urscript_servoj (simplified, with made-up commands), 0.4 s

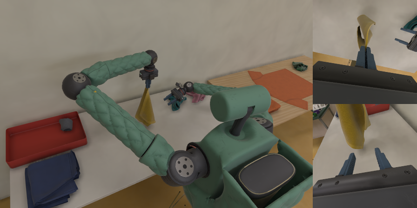R joints 65 56 -77 105 133 -46 -71, 745 -142 978, -1 91 -42, 100 1 0, 52. L joints 118 34 -106 108 111 -83 72, 708 61 1205, 0 0 -100, 4 -100 0, 2. Torso joints 705. Base. Camera -257 600 1990, 64 -41 -65, -48 -88 9
right: servoj([1.1320, 0.9789, -1.3435, 1.8263, 2.3298, -0.7984, -1.2399])
right: rq_move(135)
left: servoj([2.0576, 0.5980, -1.8530, 1.8921, 1.9398, -1.4488, 1.2561])
left: rq_move(249)
set_torso([0.705])
set_base([0.000, 0.000, 0.0000])

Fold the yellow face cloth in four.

right: servoj([1.1293, 0.9535, -1.3446, 1.8146, 2.3497, -0.7805, -1.2555])
left: servoj([2.0807, 0.5893, -1.8865, 1.8921, 1.9563, -1.4281, 1.5073])
left: rq_move(251)
set_base([0.000, 0.000, -0.0002])
